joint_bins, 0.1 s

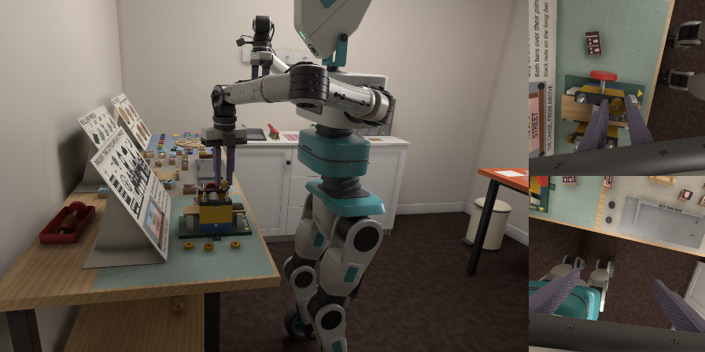R joints 138 56 -90 125 -44 106 -105, 262 -217 1196, 0 0 -100, 0 -100 0, 128. L joints 104 29 -106 99 101 -79 -11, 459 112 971, 0 0 -100, -98 -21 0, 27. Torso joints 395. Base. Camera 655 1122 1327, -29 -91 -31, -96 29 5

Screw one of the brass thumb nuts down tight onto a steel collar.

128 128 128 128 128 128 128 255 126 128 130 128 127 126 82 0 128 128 128 128
